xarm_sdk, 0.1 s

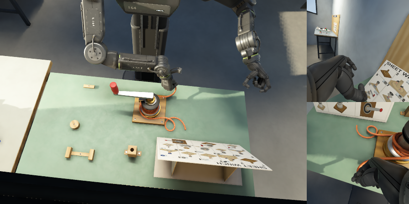R 276 178 839, -51 52 -68, 76 -10 -64, 0, tips 12 43 102, 19 35 103, 5 40 104, -8 36 47, -18 35 43. L 413 470 1081, 79 -21 -57, -26 -97 0, 26, tips 13 -13 90, 14 -66 91, 6 -37 62, -9 -34 55, -19 -34 49. Camera 840 64 1819, -41 0 -91, -9 100 4
right.set_servo_cartesian([276.2, 178.0, 838.8, -136.9, -20.3, 64.5])
right.set_gripper_position(0)
right.move_thumb(12.0, 43.3, 102.0)
right.move_index(18.7, 35.4, 103.1)
right.move_middle(4.8, 40.2, 104.3)
right.move_ring(-8.5, 36.2, 47.1)
right.move_little(-18.2, 34.9, 42.8)
left.set_servo_cartesian([413.5, 470.1, 1080.8, -179.9, -55.2, -15.2])
left.set_gripper_position(272)
left.move_thumb(12.8, -12.9, 90.1)
left.move_index(13.6, -65.9, 91.2)
left.move_middle(5.6, -36.7, 62.2)
left.move_ring(-8.5, -33.5, 55.4)
left.move_little(-18.5, -33.9, 48.8)

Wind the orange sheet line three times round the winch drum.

right.set_servo_cartesian([276.1, 178.0, 838.7, -136.9, -20.3, 64.5])
right.move_thumb(14.0, 42.3, 102.0)
right.move_index(20.7, 47.4, 107.1)
right.move_middle(3.7, 28.2, 89.3)
right.move_ring(-8.5, 36.2, 48.1)
right.move_little(-17.8, 34.3, 43.1)
left.set_servo_cartesian([413.5, 470.4, 1080.8, -179.9, -55.2, -15.3])
left.set_gripper_position(275)
left.move_thumb(12.8, -12.6, 90.7)
left.move_middle(5.6, -36.7, 62.3)
left.move_ring(-8.6, -33.9, 54.7)
left.move_little(-18.2, -34.0, 48.1)
